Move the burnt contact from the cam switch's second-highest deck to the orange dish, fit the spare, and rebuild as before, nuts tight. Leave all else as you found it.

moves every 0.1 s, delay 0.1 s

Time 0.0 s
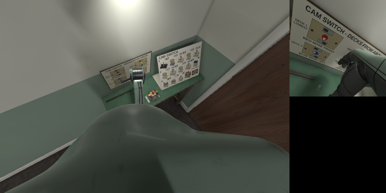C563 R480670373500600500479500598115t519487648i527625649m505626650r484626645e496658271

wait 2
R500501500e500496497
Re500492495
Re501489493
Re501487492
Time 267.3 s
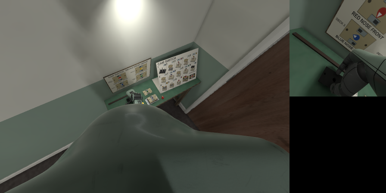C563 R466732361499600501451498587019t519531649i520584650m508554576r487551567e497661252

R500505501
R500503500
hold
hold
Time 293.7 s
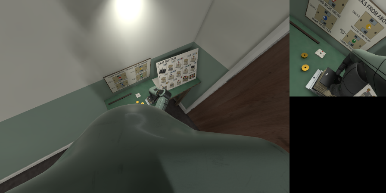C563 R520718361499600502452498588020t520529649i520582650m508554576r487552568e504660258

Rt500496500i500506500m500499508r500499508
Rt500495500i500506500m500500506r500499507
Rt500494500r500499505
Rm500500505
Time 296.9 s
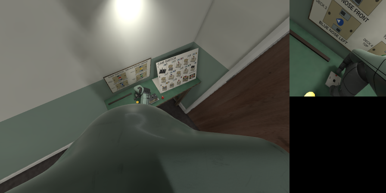C563 R484734374500600500451499587025t520526649i519588650m508552590r487548580e499659266

Rt500502500i500498500
Rt500498500m500500501
Rr500499500
Rt500501500i500499500
Rt500505500i501495500
hold
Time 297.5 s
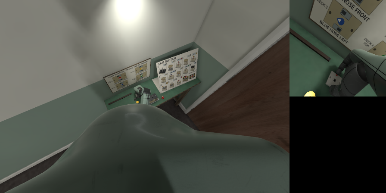C563 R484734374500600501451499587023t520527649i520586650m508552590r487548579e499659266

Rt500504500i500495500
Rt500504500i500495500
Ri500495500
R500501500t499504500i500495500
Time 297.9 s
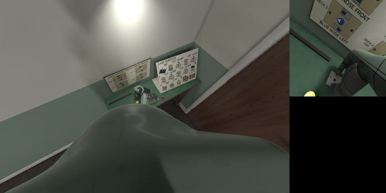C563 R484734374500600501451499587015t520532649i520580650m508552590r487548579e499659266

Rt500504500i500499500
Rt500504500
Rt500502499i500496499m500500499
Rt500506498i501491498m500500497r500501497
Rt500507498i501490498m500499496r500500496
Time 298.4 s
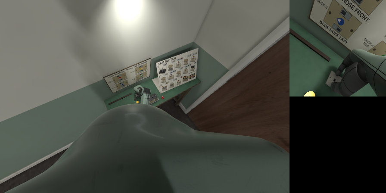C563 R484734375499600501451499587011t520535649i520578650m508552589r487548579e499659266

Rm500500496
Rm500500496r500500497
Rm500500496r500500497
Rm500500496r500500497
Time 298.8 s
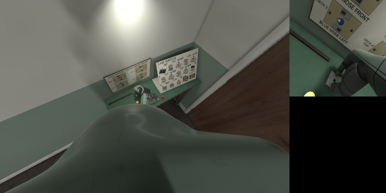C563 R483734375499600501451499587012t519534649i520577650m508552584r487548575e499659266

Rm500500496r500501497
R500500499m500500496r500501497
R500499499
R501497500m500501497r500501497
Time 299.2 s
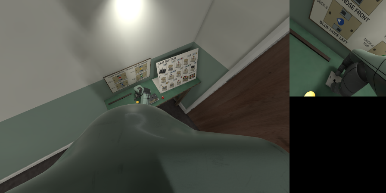C563 R484734374499600501451499587012t519534649i520577650m508552579r487549571e499659266

R503492500
R506486500
R511478499m500501499r500502499
R516471498
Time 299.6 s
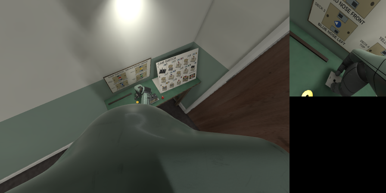C563 R486729374500600501451499587012t519534649i520577650m508553577r487550568e500659265

R521468497
R528469496
R534474495
R538481494
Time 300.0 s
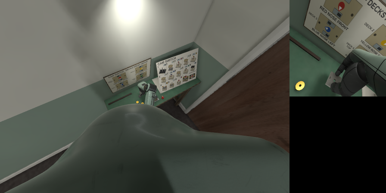C563 R496715373499600501451499587012t519534649i520577650m508554576r487552567e501660263

R538487494
R534492494
R525495495
R517497497
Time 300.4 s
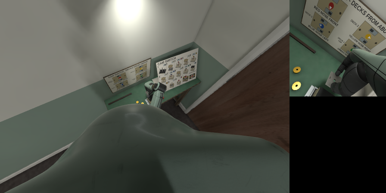C563 R512710370499600501451499587012t519534649i520577650m508554576r487552567e504659264

R508498499
hold
R500500500
hold
R500500499
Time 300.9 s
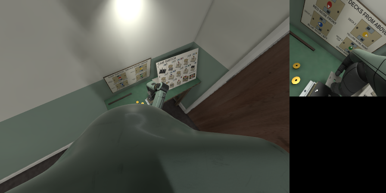C563 R515709369499600501451499587012t519534649i520577650m508554576r487552568e505659264

R503500496
R507500491
R510500487500501500500
R512501485
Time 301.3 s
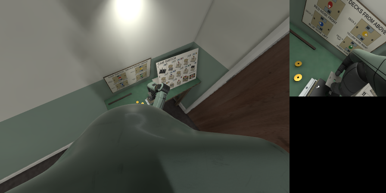C563 R517709366499600501451499587012t519534649i520577650m508554576r487552567e505660263

R511502488500501500500
R508502491
R504505495
R501507499
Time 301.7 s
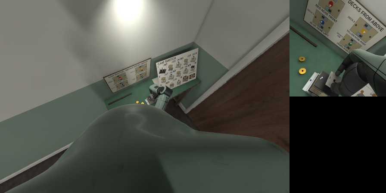C563 R521710362499600501452499588012t519534649i520577650m508554576r487552567e505660259

R500506500
R500503500
R500502500
hold
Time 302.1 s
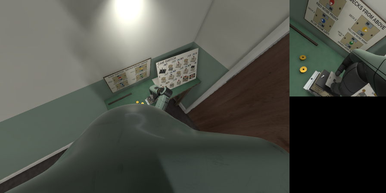C563 R521713361499600501452499588012t519534649i520577650m508554576r487552568e505660259

hold
hold
R500503500
R500506500
R500507500
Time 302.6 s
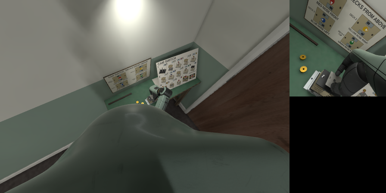C563 R521714361499600501452499588012t519534649i520577650m508554576r487552568e505660259

R500506500
R500506500
R500506500
R500504500
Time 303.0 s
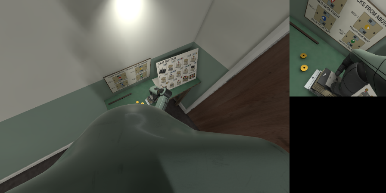C563 R521717361499600501452499588012t519534649i520577650m508554576r487552568e505660259

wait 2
Rt501506498i501494498m500500501r500499501
Rt501500499i500500499m500501504r500498505
Rt500493500i499508500m500497508r500499506
R500499500t500491500i499510500m500498511r500497509
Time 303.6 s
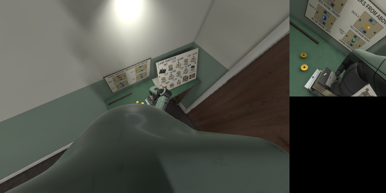C563 R521717361499600501452499588013t519534648i521577650m508554577r487551569e505660259

R500493500t500490501i499511500r500498508
R500487500i499505500m500501505
R500484500t500499500i500501500
R500485500i500499500
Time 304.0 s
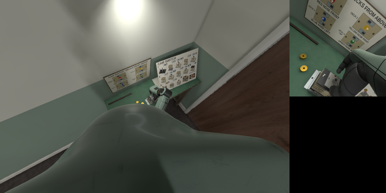C563 R521714361499600501452499588027t519524649i520589650m508552588r487548579e504660259

R500492500
hold
R500500500
hold
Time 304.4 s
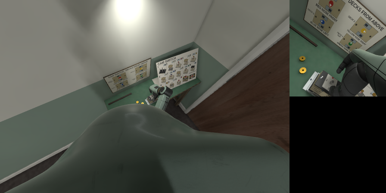C563 R521710361499600501452499588027t519525649i520588650m508553589r487548580e505660259

hold
Rt500496501i499505501
Rt500485502i499517502
Rt500472501i500529500
Rt500469498i501529497
Rt500478497i501519497
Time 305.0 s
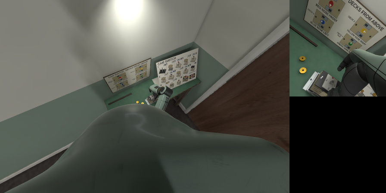C563 R521710361499600501452499588052t519509651i519606652m508553589r487548580e505660259

hold
hold
hold
R493505497500499500500t500505501i500498501
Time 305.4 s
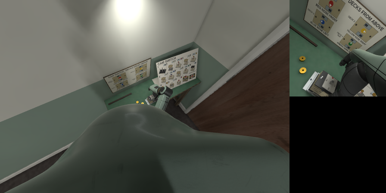C563 R521710361499600501452499588082t519488648i520624649m508553589r487548580e505660259

R484511493500497500500t501509501i500495501
R474518488501494500500t500511501i500492501
R466524485501492500500t500511500i500491500
R463527484501492501500t500510500i500490500
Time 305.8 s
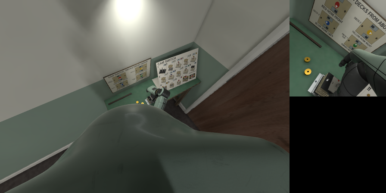C563 R514715358499600501447499585070t520496649i520618650m508553589r487548580e502661255

R465527485501492501500t500510500i500490500
R475523489501494501500t500509497i500490500
R485516493501496501500t500510491i500490494
R493509496t501511484i500490489
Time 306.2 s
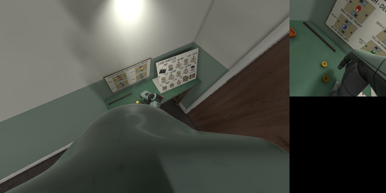C563 R500726353499600502438498579051t520509648i520605650m508553589r487548580e499661249

R499503499500499500500i501491484
Rt502506489i502491487
Rt501507494i502491492
Rt501508497i501496497
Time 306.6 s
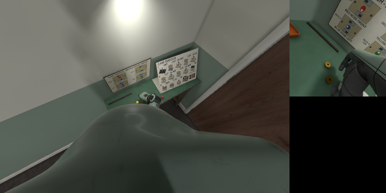C563 R498729352499600502436497577032t521521632i521591633m508553589r487548580e499661248

Rt500503499i500497499
Ri500497500
hold
Rt500502500i500498500
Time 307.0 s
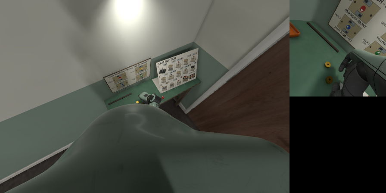C563 R498729352499600502436497577023t522527629i522585630m508553589r487548580e499661248

Rt500501500
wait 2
Rt500502499i500497499m500500499r500500499
Rt500501500i500499500m500500501r500501500
Ri500499500r500501500
Rt500501500i500501500m500500501r500500501
Rt500501500i500501500
R499502499
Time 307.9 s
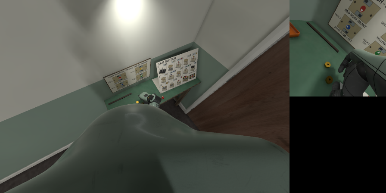C563 R498729352499600502436497577019t522530628i523582630m508553590r487549580e499661248

R498508498
R497514497
R496519497
R497519498
